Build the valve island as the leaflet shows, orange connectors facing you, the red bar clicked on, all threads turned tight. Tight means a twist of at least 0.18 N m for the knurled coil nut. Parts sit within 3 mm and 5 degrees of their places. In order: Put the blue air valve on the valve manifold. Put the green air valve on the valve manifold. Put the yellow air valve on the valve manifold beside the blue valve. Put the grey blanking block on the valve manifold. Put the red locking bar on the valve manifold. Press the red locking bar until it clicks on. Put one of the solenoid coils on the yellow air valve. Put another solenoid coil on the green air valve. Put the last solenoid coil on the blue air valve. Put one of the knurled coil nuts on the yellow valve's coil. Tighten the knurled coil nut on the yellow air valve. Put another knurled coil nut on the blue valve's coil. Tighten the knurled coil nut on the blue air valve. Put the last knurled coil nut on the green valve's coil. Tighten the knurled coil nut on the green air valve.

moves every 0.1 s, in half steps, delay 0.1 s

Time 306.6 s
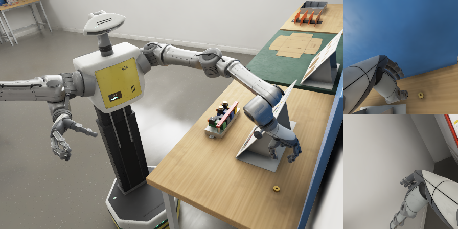C535 R409631409584531454458483411103t509490633i525612635m507613635r489613631e297596456 L584687425500600501403500526039t514477634i525422635m507421635r489457571e531622514

hold
hold
hold
L500498506
L500498506
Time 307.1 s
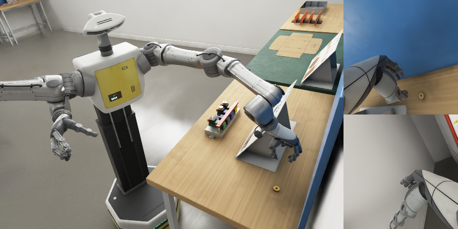C535 R409631409584531454458483411103t509490633i525612635m507613635r489613631e297596456 L584687425501600500403501526039t514477634i525422635m507421635r489457571e531622515

L500498506
hold
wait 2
R501500504 L499502504
R501510504e506510496 L499512504e494520492
